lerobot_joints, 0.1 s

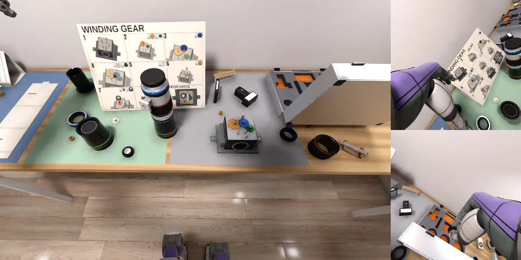R joints 122 81 -74 100 84 -80 18, 483 -416 373, 1 0 -100, 100 1 1, 1, tips 15 35 124, 16 57 126, 6 44 65, -10 42 57. L joints 118 78 -69 86 103 -83 -20, 482 423 373, 0 0 -100, -86 50 0, 96, tips 15 12 123, 21 -106 124, 4 -106 125, -13 -107 122. Torso joints 468. Base. Head 0 57. Camera 138 1 523, 54 0 -84, 0 -100 0
{"right_j1.pos": 121.9, "right_j2.pos": 80.9, "right_j3.pos": -73.7, "right_j4.pos": 99.6, "right_j5.pos": 84.5, "right_j6.pos": -80.4, "right_j7.pos": 18.2, "right_grip.pos": 1, "right_thumb_x.pos": 15.0, "right_thumb_y.pos": 34.9, "right_thumb_z.pos": 124.0, "right_index_x.pos": 16.0, "right_index_y.pos": 57.5, "right_index_z.pos": 125.5, "right_middle_x.pos": 6.2, "right_middle_y.pos": 44.1, "right_middle_z.pos": 64.8, "right_ring_x.pos": -10.1, "right_ring_y.pos": 41.7, "right_ring_z.pos": 57.2, "left_j1.pos": 118.1, "left_j2.pos": 78.0, "left_j3.pos": -69.3, "left_j4.pos": 85.5, "left_j5.pos": 102.7, "left_j6.pos": -82.6, "left_j7.pos": -20.1, "left_grip.pos": 100, "left_thumb_x.pos": 15.0, "left_thumb_y.pos": 12.0, "left_thumb_z.pos": 123.1, "left_index_x.pos": 21.1, "left_index_y.pos": -105.7, "left_index_z.pos": 124.2, "left_middle_x.pos": 4.0, "left_middle_y.pos": -106.2, "left_middle_z.pos": 125.3, "left_ring_x.pos": -12.6, "left_ring_y.pos": -106.9, "left_ring_z.pos": 121.5, "t1.pos": 468.3, "forward.pos": 0.0, "left.pos": 0.0, "turn_left.pos": 0.0, "pan.pos": 0.0, "tilt.pos": 57.1}

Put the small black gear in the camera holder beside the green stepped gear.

{"right_j1.pos": 121.9, "right_j2.pos": 81.1, "right_j3.pos": -73.7, "right_j4.pos": 99.6, "right_j5.pos": 84.6, "right_j6.pos": -80.4, "right_j7.pos": 18.0, "right_grip.pos": 0, "right_thumb_x.pos": 15.9, "right_thumb_y.pos": 42.2, "right_thumb_z.pos": 122.0, "right_index_x.pos": 17.1, "right_index_y.pos": 50.5, "right_index_z.pos": 123.4, "right_middle_x.pos": 6.1, "right_middle_y.pos": 44.0, "right_middle_z.pos": 65.2, "right_ring_x.pos": -10.0, "right_ring_y.pos": 41.7, "right_ring_z.pos": 57.1, "left_j1.pos": 118.1, "left_j2.pos": 78.1, "left_j3.pos": -69.2, "left_j4.pos": 85.9, "left_j5.pos": 102.7, "left_j6.pos": -82.6, "left_j7.pos": -19.8, "left_grip.pos": 100, "left_thumb_x.pos": 15.0, "left_thumb_y.pos": 12.0, "left_thumb_z.pos": 123.1, "left_index_x.pos": 21.1, "left_index_y.pos": -105.7, "left_index_z.pos": 124.2, "left_middle_x.pos": 4.0, "left_middle_y.pos": -106.2, "left_middle_z.pos": 125.3, "left_ring_x.pos": -12.6, "left_ring_y.pos": -106.9, "left_ring_z.pos": 121.5, "t1.pos": 468.3, "forward.pos": 0.1, "left.pos": 9.4, "turn_left.pos": 0.0, "pan.pos": 0.1, "tilt.pos": 57.1}
